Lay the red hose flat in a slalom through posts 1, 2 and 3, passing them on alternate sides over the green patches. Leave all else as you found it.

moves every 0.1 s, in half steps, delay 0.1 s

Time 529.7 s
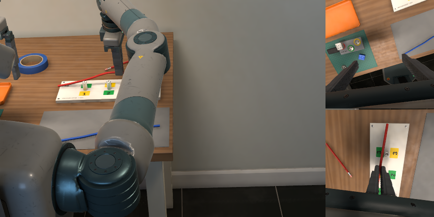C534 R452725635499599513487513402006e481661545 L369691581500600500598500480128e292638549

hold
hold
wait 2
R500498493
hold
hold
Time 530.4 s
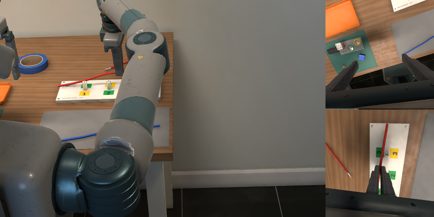C534 R452725634499599513488512402006e482661545 L369692581500600500598500480128e292638549

hold
R502496496
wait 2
R502498489499476498500
R504498483497450495500
R504498476493424493500
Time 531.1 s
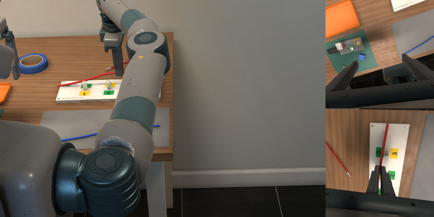C534 R452725634499599512496512401006e482661545 L369692581500600500598500480128e292638549

R504500473490410492500
R503500472489410490500
R504504473490420492500
R505514478491440494500
R504530481493460497500
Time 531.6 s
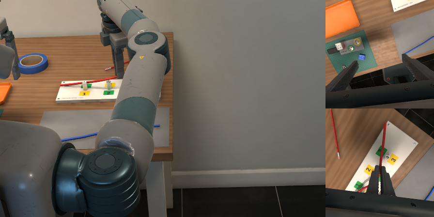C534 R453725630500600506548505413006e482661545 L369692581500600500598500480128e292638549

R504544483494478499500
R505552482494488499500
R506550480494492499500
R505542478493494500500
R504528481
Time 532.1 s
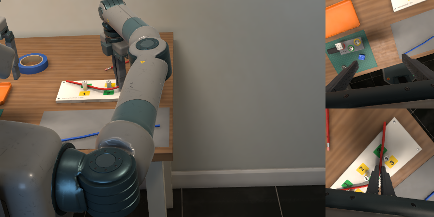C534 R453735627500600501558501418006e483666545 L369692581500600500598500480128e292638549

hold
hold
hold
hold
R501500494500500500510
R502498496500500500508
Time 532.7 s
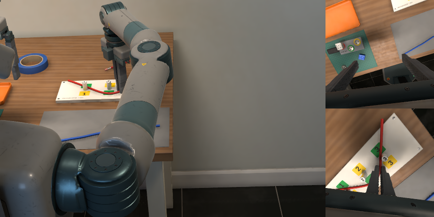C534 R453736626500600500558500419011e483667545 L369691581500600500598500480128e292638549

R502498496500500500540
R502498496500500500540
R500498496500500500533
hold
R501492497
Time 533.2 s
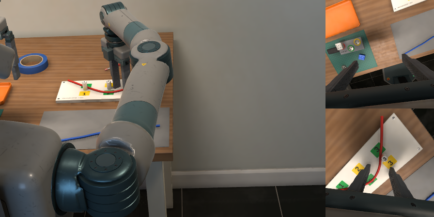C534 R454737625500600500558500419057e483667545 L369692581500600500598500480128e292638549

R502468496
R501436494
R501398487
R503368475
R504352450e543414482
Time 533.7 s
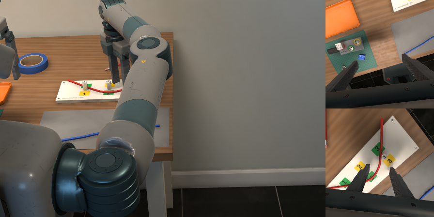C534 R453727625500600500558500419057e484661545 L369692581500600500598500480128e292638549

R505352430e564412474
R507388436e554434477
R505434456e529464486
Re506486494
hold
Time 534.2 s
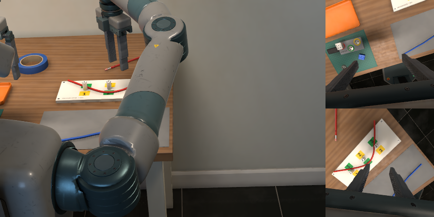C534 R454706616500600500558500419057e494649540 L369691581500600500598500480128e292638549

hold
hold
hold
hold
hold
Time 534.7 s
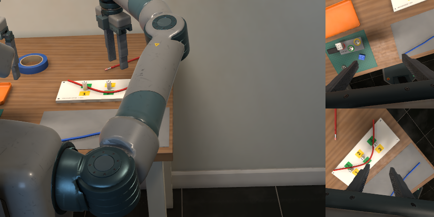C534 R454705615500600500558500419057e494648540 L369691581500600500598500480128e292638549

hold
hold
hold
hold
hold
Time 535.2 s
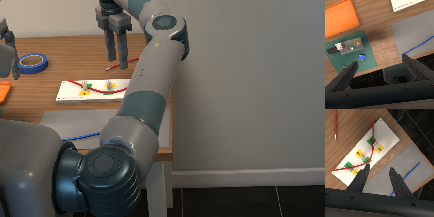C534 R454705615500600500558500419057e494648540 L369691581500600500598500480128e292638549

hold
hold
hold
hold
hold
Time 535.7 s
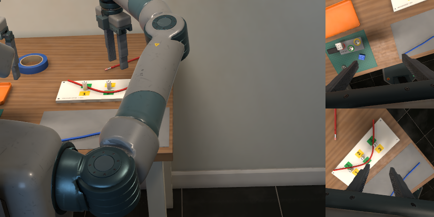C534 R454705615500600500558500419057e494648540 L369691581500600500598500480128e292638549

done
